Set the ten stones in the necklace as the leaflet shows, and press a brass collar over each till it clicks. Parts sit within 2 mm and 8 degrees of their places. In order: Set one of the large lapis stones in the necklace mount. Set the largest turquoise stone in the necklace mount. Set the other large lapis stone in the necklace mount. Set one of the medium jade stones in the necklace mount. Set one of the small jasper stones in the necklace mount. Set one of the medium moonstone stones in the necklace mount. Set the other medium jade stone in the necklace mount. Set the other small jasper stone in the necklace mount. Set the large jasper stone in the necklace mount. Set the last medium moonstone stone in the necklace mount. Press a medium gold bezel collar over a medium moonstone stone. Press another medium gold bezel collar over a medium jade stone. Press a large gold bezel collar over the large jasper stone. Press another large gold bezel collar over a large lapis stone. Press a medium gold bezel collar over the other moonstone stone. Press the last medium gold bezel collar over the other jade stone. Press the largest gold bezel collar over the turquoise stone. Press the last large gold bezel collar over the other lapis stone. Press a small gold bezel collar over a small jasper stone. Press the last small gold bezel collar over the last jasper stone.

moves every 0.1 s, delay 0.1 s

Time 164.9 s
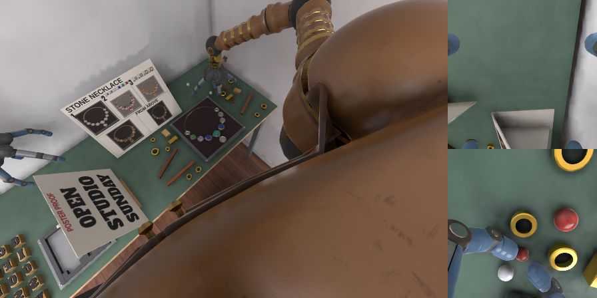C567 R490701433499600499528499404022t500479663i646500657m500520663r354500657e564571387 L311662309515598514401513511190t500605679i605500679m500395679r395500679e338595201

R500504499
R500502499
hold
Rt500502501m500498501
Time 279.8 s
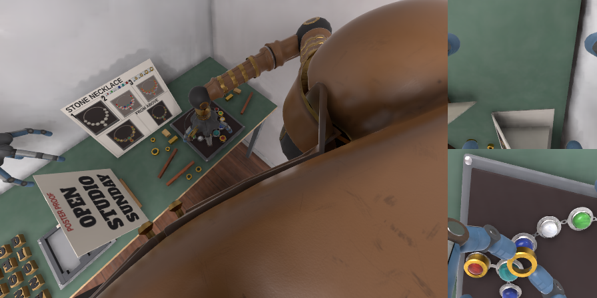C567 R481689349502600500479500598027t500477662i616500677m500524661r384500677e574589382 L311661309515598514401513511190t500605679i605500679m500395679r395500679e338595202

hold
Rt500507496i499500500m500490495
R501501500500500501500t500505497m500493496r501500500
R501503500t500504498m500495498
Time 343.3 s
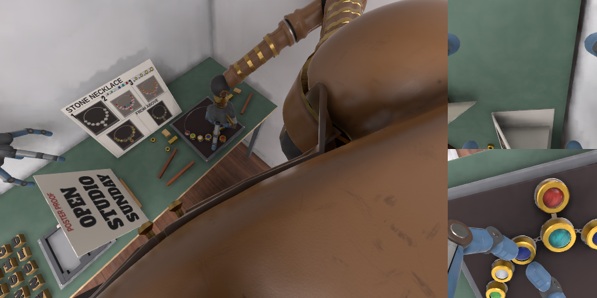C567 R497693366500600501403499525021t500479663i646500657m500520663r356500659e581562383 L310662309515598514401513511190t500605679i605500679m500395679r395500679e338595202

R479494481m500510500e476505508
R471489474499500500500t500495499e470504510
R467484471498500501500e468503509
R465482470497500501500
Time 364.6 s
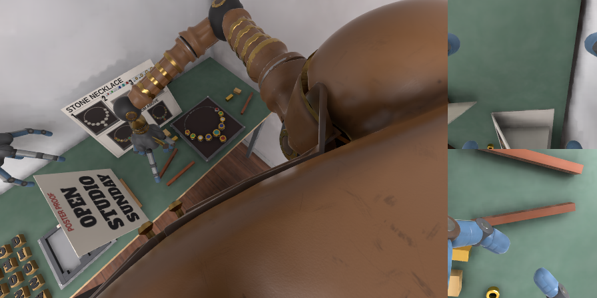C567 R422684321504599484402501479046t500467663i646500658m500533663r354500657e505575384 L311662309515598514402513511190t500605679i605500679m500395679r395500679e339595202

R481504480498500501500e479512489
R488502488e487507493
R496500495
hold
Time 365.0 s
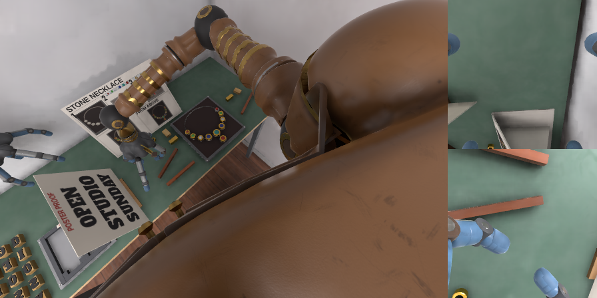C567 R414685314504598482402500479046t500467663i646500658m500533663r354500657e495579379 L311661309515598514402513511190t500605679i605500679m500395679r395500679e339595202

hold
R501500500
R501501499
R501506499
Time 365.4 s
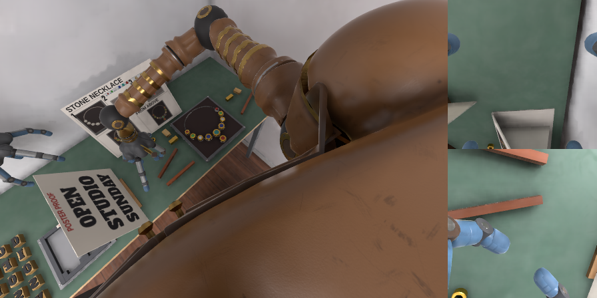C567 R414685313504598481402500479046t500467663i646500658m500533663r354500657e494579379 L311661309515598514402513511190t500605679i605500679m500395679r395500679e339595202

R502511500
R502514500
R501515499
R501514499
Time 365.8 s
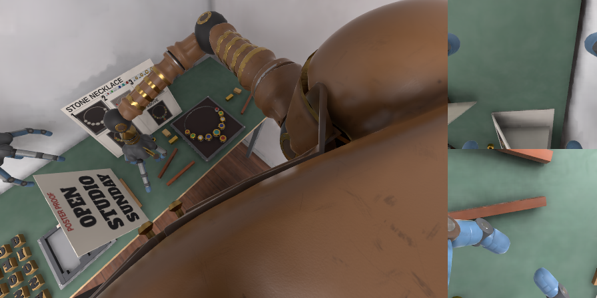C567 R414691313504598481402500479046t500467663i646500658m500533663r354500657e494582378 L311661309515598514402513511190t500605679i605500679m500395679r395500679e339595202

R502511500500500500500
R502508500
R501505500e497502498
hold
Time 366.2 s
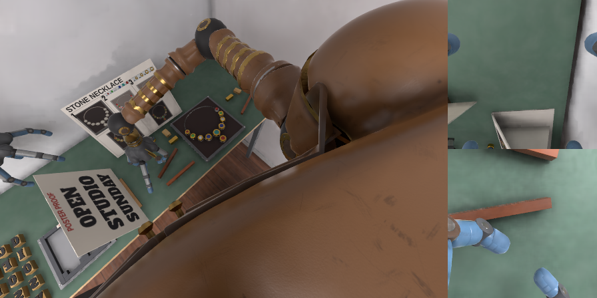C567 R414696313504598481402500479046t500467663i646500658m500533663r354500657e494586377 L311661309515598514402513511190t500605679i605500679m500395679r395500679e339595202

R502500499r502500502
R502500496
R502499492
R502499488
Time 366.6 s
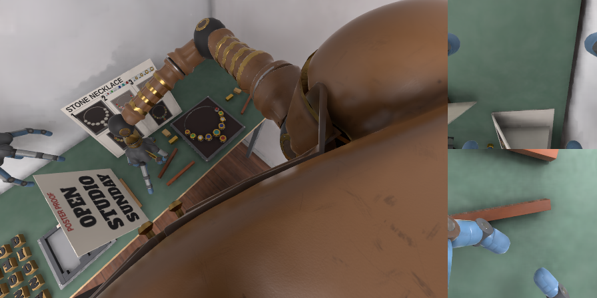C567 R414696312504598482402500479046t500467663i646500658m500533663r353500657e493585377 L311661309515598514402513511190t500605679i605500679m500395679r395500679e339595202

R503500486
R503500485r501501502
R503499484
R503499484e492502495
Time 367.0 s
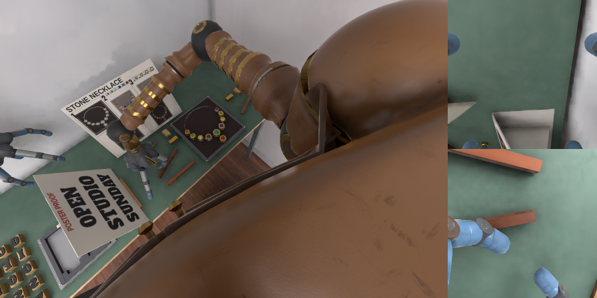C567 R415696306504598482402500479046t500467663i646500658m500533663r353500657e491586376 L311661309515598514402513511190t500605679i605500679m500395679r395500679e339595202

R503500484r499500500e492501495
R503500485r500499500
R503500486r498500498
R503500488r498500498
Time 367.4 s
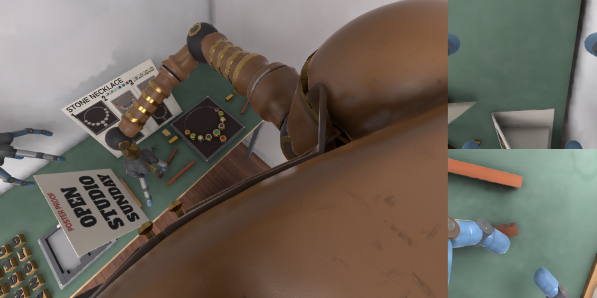C567 R415696300504598482402500479046t500467663i646500658m500533663r355500658e488587374 L311662310515598514402513511190t500605679i605500679m500395679r395500679e339595202

R503500490r498500498
Rr498500498
R502499498
R501496499r500500499
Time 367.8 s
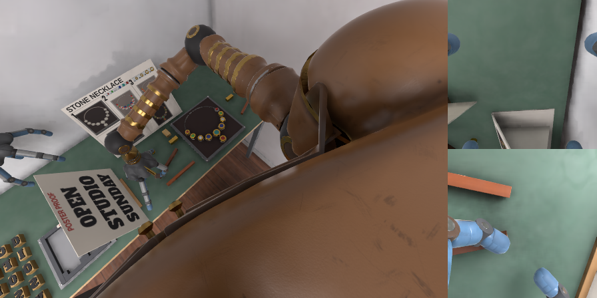C567 R416696296504598482402500479046t500467663i646500658m500533663r354500658e486588373 L311662310515598514402513511190t500605679i605500679m500395679r395500679e339595202

R501492500
R502488500r498500498
R502486501499501500500t500502500m500497500r497500497
R500490507500505499500t500504500m500495500e501494502
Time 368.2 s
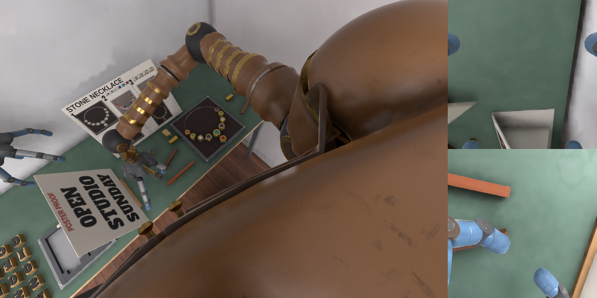C567 R416692296504598481402500479046t500467663i646500658m500533663r358500661e487586373 L311662310515598514402513511190t500605679i605500679m500395679r395500679e339595202

R498496513502510498500m500495500e501495502
R497499515502514498500m500495499r496500496e503499502
R498499515502516498500m500499499e503499502
R499498515503516498500t500505498i498500502m500493496r497500497
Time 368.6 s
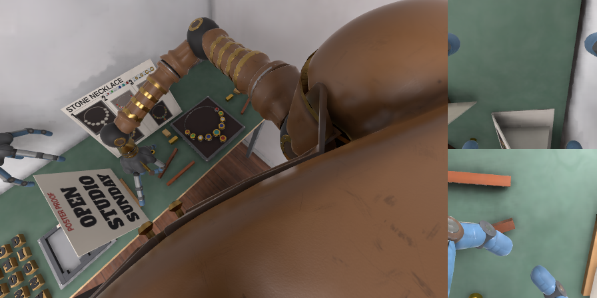C567 R415691302503598483400503497037t500471663i646500658m500527663r359500662e488584375 L311662310515598514402513511190t500605679i605500679m500395679r395500679e339595202

R499497514503516498500t500502500i500500499m500498500r495500496
R499497512503516498500t500503499i499500500m500496499r495500496
R500497512503516498500t500509495i497500502m500487492r498500498
R500498512503516499500t500501500i503500497m500499500r497500497e501497501
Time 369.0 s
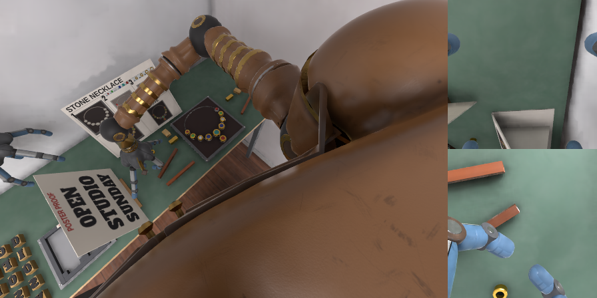C567 R414690308503599486403506522029t500475661i641500662m500523661r356500660e490583376 L311661309515598514402513511190t500605679i605500679m500395679r395500679e339595202

R499499511503517499500t500505498i503500497m500493497r501500501
R499499511503517499500t500496504i509500492m500508506r497500498
R500500511502516499500
R500500511502516499500
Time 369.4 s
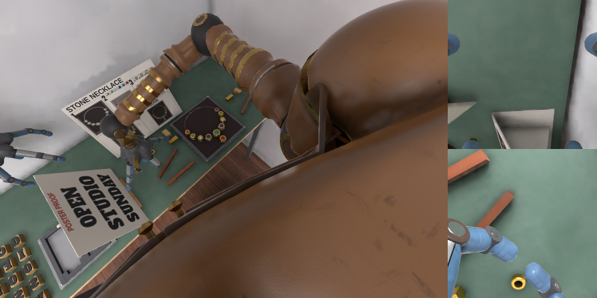C567 R413689313502599489411507544019t500479660i640500663m500518659r355500659e491582377 L311662309515598514402513511190t500605679i605500679m500395679r395500679e339595202

R500501511503516499500i504500496r498500498e500500500
R499502511503516499500e499498500
R499502511503517500500
R499501511503517500500
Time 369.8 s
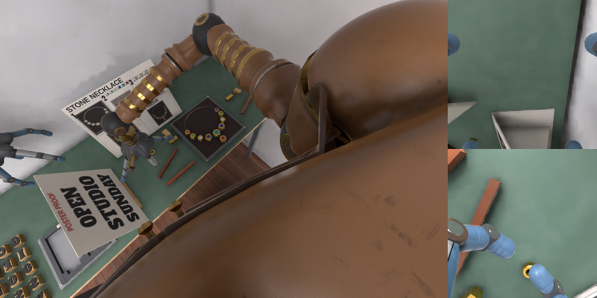C567 R412690319501600493427506568030t500475663i643500660m500524663r356500659e492582377 L311662309515598514402513511190t500605679i605500679m500395679r395500679e339595202

R499501511502516500500i504500496
R498502512502516500500
R498503513502516500500e500504499
R497504514503516500500e499502499
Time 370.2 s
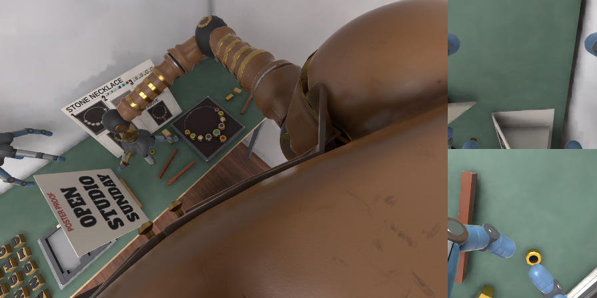C567 R411692324501600496448504585030t500475663i643500660m500525663r356500659e494584378 L311662309515598514402513511190t500605679i605500679m500395679r395500679e339595202

R497504515503516500500e499503499
R497503513502514501500e500504499
R497502511501510501500
R499501507501505500500
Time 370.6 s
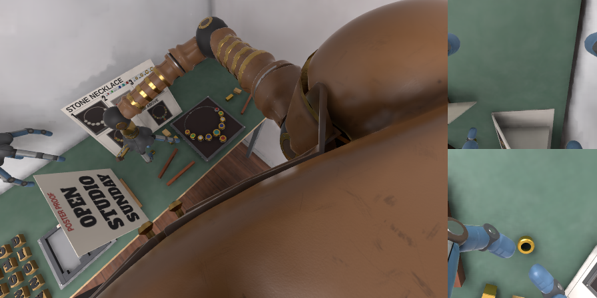C567 R409693330500600499467501594030t500475663i643500660m500525663r356500659e495585378 L311662309515598514402513511190t500605679i605500679m500395679r395500679e339595202

hold
hold
hold
hold
R501506499
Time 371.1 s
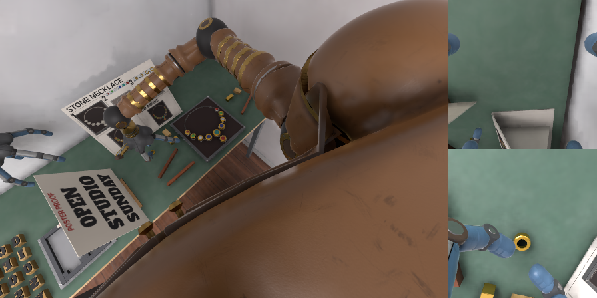C567 R408694332500600500471500596030t500475663i643500660m500525663r356500659e495586377 L311662309515598514402513511190t500605679i605500679m500395679r395500679e339595202

R501512499
R501514498
R501514499
R502513499e497509496
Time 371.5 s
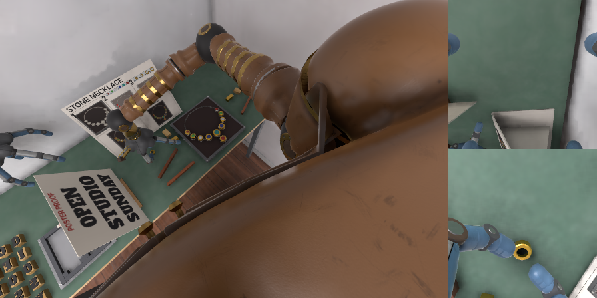C567 R408699331500600500471500596030t500475663i643500660m500525663r356500659e494589376 L311662309515598514402513511190t500605679i605500679m500395679r395500679e339595202

R502511499500500501500e497506497
R501508500
R501504500
R502502500
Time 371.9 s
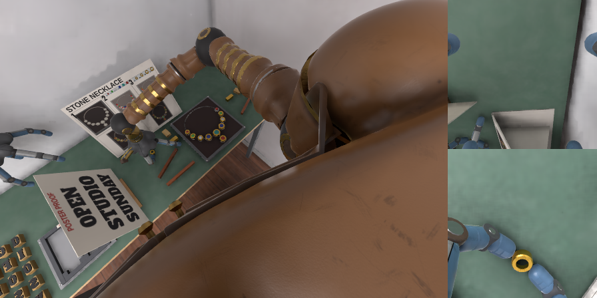C567 R408703331500600500471500596029t500475663i643500660m500524663r356500659e494591375 L311662309515598514402513511190t500605679i605500679m500395679r395500679e339595202

Rt500502500i503500497m500498500r498500498
Rt500504500m500496500
hold
Rt500504501m500496501
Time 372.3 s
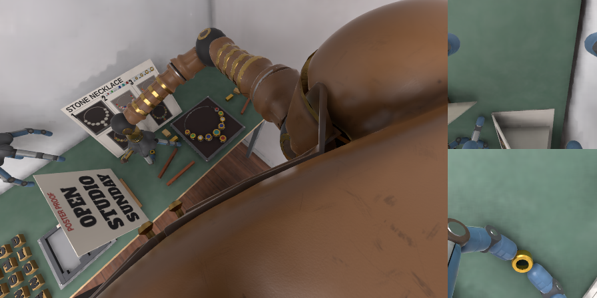C567 R408704331500600500471500596023t500479662i642500661m500522662r356500660e494591376 L311662310515598514402513511190t500605679i605500679m500395679r395500679e339595202

Rt500499501m500501501
Rt500500499i502500498m500498499r499500499
Rt500501498i498500502m500496497r503500503
Ri495500504m500497498r506500505
Ri494500504m500497499r507500506
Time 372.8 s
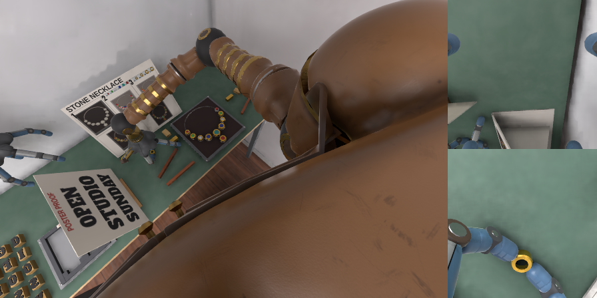C567 R408704331500600500471500596022t500479661i641500662m500521662r357500661e494591376 L311662310515598514402513511190t500605679i605500679m500395679r395500679e339595202

Rt500502500i493500505r508500506
Ri492500506r508500506
R501500500t500503499i492500506m500496498
R501494500t500506496m500491494
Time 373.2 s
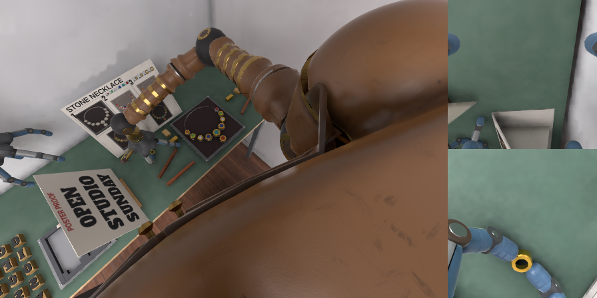C567 R408703331500600500471500596021t500480662i638500664m500520662r362500664e493591376 L311662310515598514401513511190t500605679i605500679m500395679r395500679e339595202

R502485500t500507495i492500506m500489492r505500504
R504473502500501501500t500507495i492500505r503500502e504485506
R507464504500502500500t500508495i495500503m500489493e507478509
R517465512500504500500r501500500e518480513
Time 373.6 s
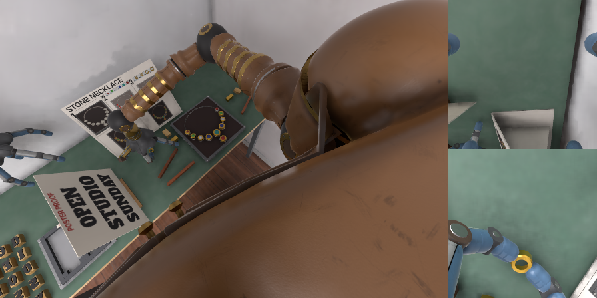C567 R409699331500600500471500596019t500481661i631500670m500519661r370500670e495587377 L311662309515598514402514511190t500605679i605500679m500395679r395500679e339595202

R529471521500505500500i496500502r503500501e532483517
R537478528499506500500t500507496i495500502m500488493r505500503e539485517
R541484531499508499500i495500502r507500504e543487516
R543489532500509499500i495500502r507500504e544491513
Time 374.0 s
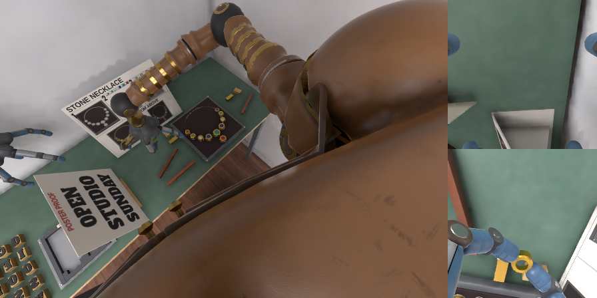C567 R420684340499600500479499598019t500481661i624500674m500519661r373500672e509579384 L311662310515598514402513511190t500605679i605500679m500395679r395500679e339595202

R542491532500509499500i494500503m500488492r504500502e545490511
R542492531500509499500t500507495r503500501e545492508
R543493532500510499500e547492506
R543495533500510499500r503500501e548492504
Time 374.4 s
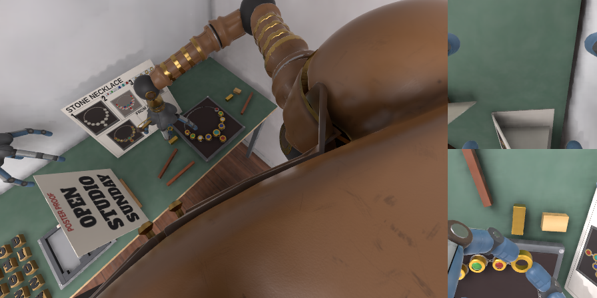C567 R438680354499600500493500600019t500481662i617500677m500519662r380500675e530574389 L311662309515598514402513511190t500605679i605500679m500395679r395500679e339595201

R543499532500510499500r504500501e545495501
R542503532500510500500e542497498
R542506532500510500500e541499496
R543510532500509499500e540499495
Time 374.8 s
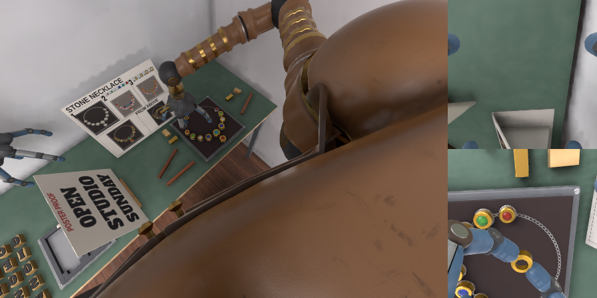C567 R457679368499600500508500600019t500481662i616500677m500519662r384500677e552571390 L311662309515598514402513511190t500605679i605500679m500395679r395500679e338595201

R542512532500509499500e537500494
R541512531500508499500e535504492
R540513530501507500500e532504491
R537512528501506500500e529503491
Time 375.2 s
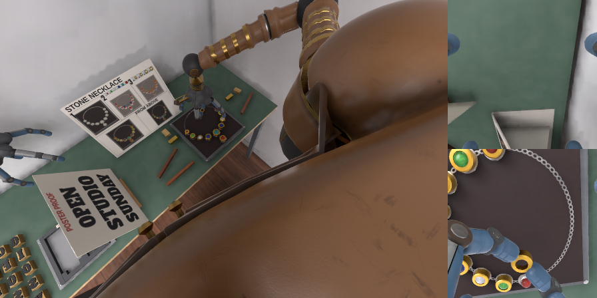C567 R473683381500600500521500598019t500481662i616500677m500519662r385500677e571570386 L311661309515598514402513511190t500605679i605500679m500395679r395500679e338595201

R534510525500505500500e523503492
R525507518500504500500e514500495
R515504511e508501497
R507501504e502502499
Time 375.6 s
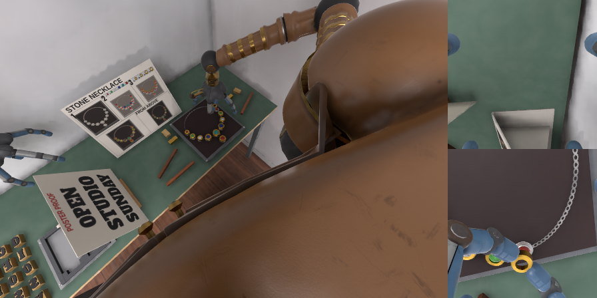C567 R489689394500600499530501595019t500481662i616500677m500519662r385500677e582571382 L310661309515598514401513511190t500605679i605500679m500395679r395500679e338595201

hold
R501499499
hold
Rt500506496i499500500m500490493
R500501499t500504497m500493495r500500501
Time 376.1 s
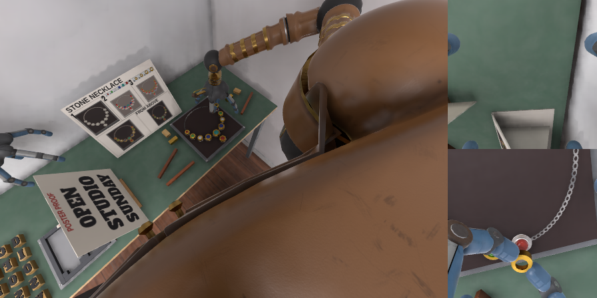C567 R491690395500600500530500595019t500481662i616500677m500519662r385500677e584571382 L311662309515598514401513511190t500605679i605500679m500395679r395500679e338595202

R500503499t500503498m500495497
R501505499t500502499m500496498
R501505499t500502499i503500499m500497499r499500499
R500504499t500501499i506500497m500498499r495500497
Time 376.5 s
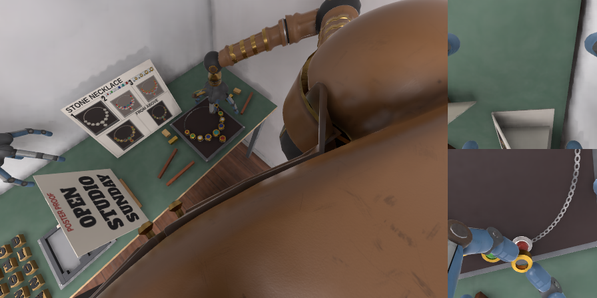C567 R491691395500600500530500595020t500480662i615500677m500520662r384500677e583572382 L311662309515598514401513511190t500605679i605500679m500395679r395500679e338595201

R500504499i508500496r492500496
R501504499t500501499i509500495r490500495
R501504500i509500495r491500495
R500504500i508500496m500499499r492500496
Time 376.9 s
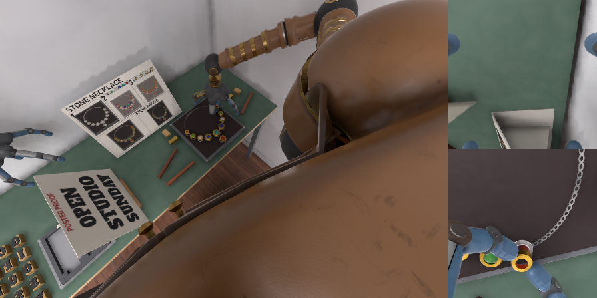C567 R491693395500600500530500595021t500480662i623500673m500520662r377500674e583574382 L311662309515598514401513511190t500605679i605500679m500395679r395500679e338595201

R500504499i507500496r494500496
R500503499i505500497r495500497
R501503499i504500498
R501503499t500501500i503500498r497500498
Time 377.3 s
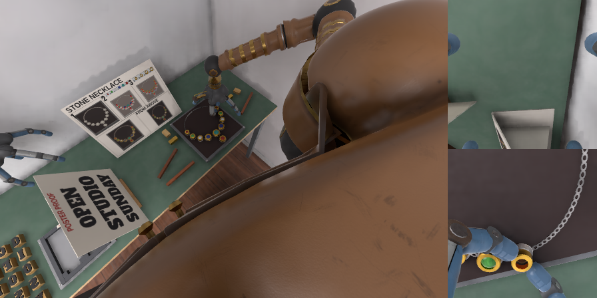C567 R491695395500600500530500595021t500480662i632500668m500521663r368500669e582576382 L311662309515598514401513511190t500605679i605500679m500395679r395500679e338595201

R501503499r498500498
R500502499i503500497
R501501499t500501499i501500499r499500499
R501501499m500499500r500500501
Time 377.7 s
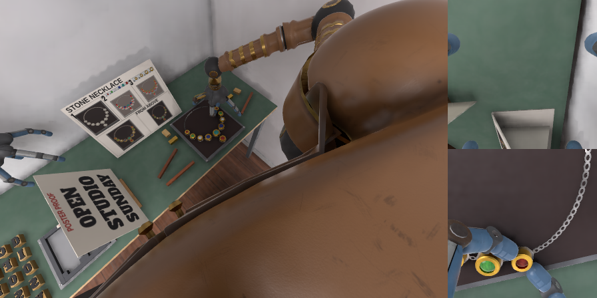C567 R491697395500600500530500595021t500480663i635500666m500520662r365500666e582577382 L311662309515598514401513511190t500605679i605500679m500395679r395500679e338595201

Rt500499500i498500502m500501500r501500501
Rt500498500m500502500
Rt500497500m500503500
hold
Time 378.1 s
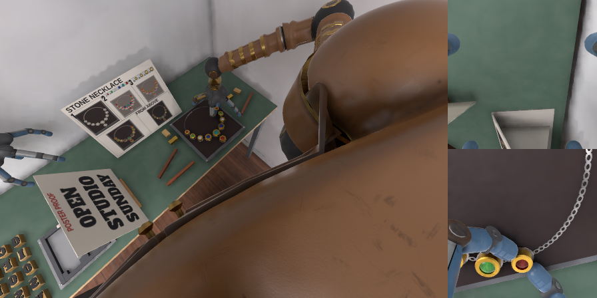C567 R491697395500600500530500595023t500479662i635500667m500521662r366500667e582577382 L311662309515598514401513511190t500605679i605500679m500395679r395500679e338595201

Ri504500497r496500497
Ri508500494r492500494
Ri509500493r491500493
Ri507500494r492500494
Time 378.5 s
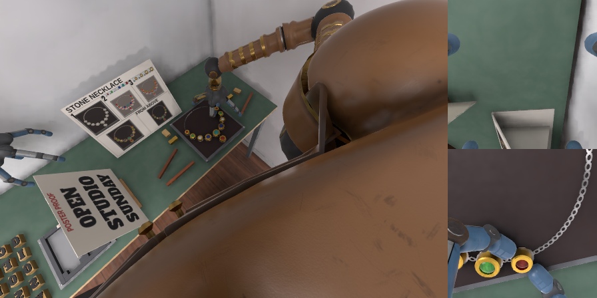C567 R491697395500600500530500595027t500477662i640500663m500524662r361500663e582577381 L311662309515598514401513511190t500605679i605500679m500395679r395500679e338595201

Ri504500496r495500496
R501498500i503500497
R501494500i504500496r499500499e497495502
R501490499i503500497e497493502
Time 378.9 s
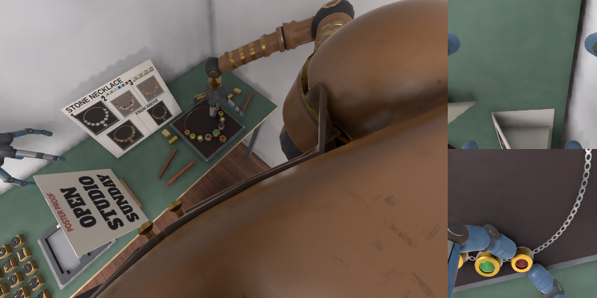C567 R491697395500600500530500595028t500477662i642500661m500524663r354500658e582577381 L311662309515598514401513511190t500605679i605500679m500395679r395500679e338595201

R500490499i503500497e499496501
R501493499e498497501
R501496499i503500497
hold
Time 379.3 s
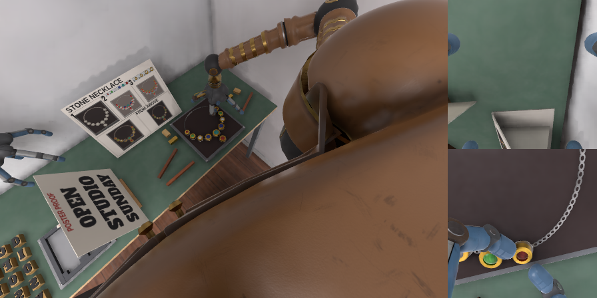C567 R491693395500600500530500595028t500477662i641500662m500524663r354500658e583574382 L311662309515598514401513511190t500605679i605500679m500395679r395500679e338595202

Rt500502500i505500495m500498500
Rt500504500m500495500
hold
Rt500504500m500495500
